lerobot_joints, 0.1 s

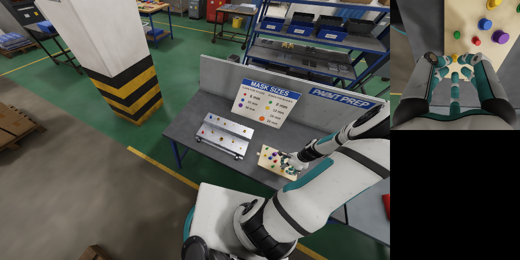R joints 37 35 117 1 28 25, 429 -281 77, 1 0 -100, 45 -89 0, 27, tips 0 -22 146, 21 -7 146, 12 18 146, -13 17 146, -21 -7 147. Torso joints 789. Base. Camera 13 201 866, 57 14 -81, 24 -97 0
{"j1.pos": 37.5, "j2.pos": 34.5, "j3.pos": 116.7, "j4.pos": 0.6, "j5.pos": 28.5, "j6.pos": 25.4, "grip.pos": 17, "thumb_x.pos": 0.0, "thumb_y.pos": -21.9, "thumb_z.pos": 146.3, "index_x.pos": 20.9, "index_y.pos": -6.9, "index_z.pos": 146.3, "middle_x.pos": 12.3, "middle_y.pos": 17.9, "middle_z.pos": 146.2, "ring_x.pos": -12.6, "ring_y.pos": 17.3, "ring_z.pos": 146.5, "little_x.pos": -20.6, "little_y.pos": -6.9, "little_z.pos": 146.5, "t1.pos": 788.8, "forward.pos": 0.0, "left.pos": 0.0, "turn_left.pos": 0.0}

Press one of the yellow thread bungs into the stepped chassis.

{"j1.pos": 37.9, "j2.pos": 36.6, "j3.pos": 115.8, "j4.pos": 0.2, "j5.pos": 27.5, "j6.pos": 25.6, "grip.pos": 17, "thumb_x.pos": 0.0, "thumb_y.pos": -22.0, "thumb_z.pos": 146.3, "index_x.pos": 21.0, "index_y.pos": -6.9, "index_z.pos": 146.3, "middle_x.pos": 12.3, "middle_y.pos": 18.0, "middle_z.pos": 146.1, "ring_x.pos": -12.7, "ring_y.pos": 17.4, "ring_z.pos": 146.5, "little_x.pos": -20.7, "little_y.pos": -7.0, "little_z.pos": 146.5, "t1.pos": 788.8, "forward.pos": 0.0, "left.pos": 0.0, "turn_left.pos": 0.0}
